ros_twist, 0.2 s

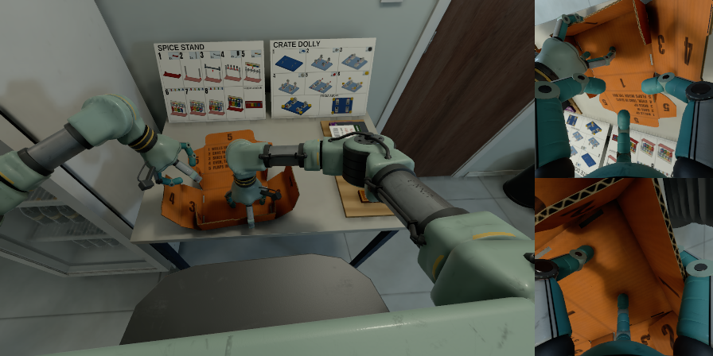R 452 14 19, -9 0 -100, -55 83 5, 90, tips 0 -51 146, 44 26 146, -50 27 145. L 496 163 169, 3 -40 -92, -28 88 -39, 49, tips 0 32 133, 28 -17 134, -28 -16 133. Base. Head -6 54. Camera 95 -6 682, 58 -6 -81, -10 -99 0

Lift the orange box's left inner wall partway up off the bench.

right_twist: {linear: {x: 0.006, y: 0.001, z: 0.010}, angular: {x: -0.02, y: 0.37, z: 0.00}}
right_gripper: {position: 0.075}
right_thumb: {thumb_x: 0.000, thumb_y: 0.000, thumb_z: 0.000}
right_index: {index_x: 0.000, index_y: 0.000, index_z: 0.000}
right_middle: {middle_x: 0.000, middle_y: 0.000, middle_z: 0.000}
left_twist: {linear: {x: 0.095, y: 0.044, z: -0.021}, angular: {x: 0.35, y: 0.51, z: 1.38}}
left_gripper: {position: 0.049}
left_thumb: {thumb_x: 0.000, thumb_y: 0.000, thumb_z: 0.000}
left_index: {index_x: 0.000, index_y: 0.000, index_z: 0.000}
left_middle: {middle_x: 0.000, middle_y: 0.000, middle_z: 0.000}
cmd_vel: {linear: {x: 0.000, y: 0.000}, angular: {z: 0.00}}
head: {pan: 0.00, tilt: 0.00}
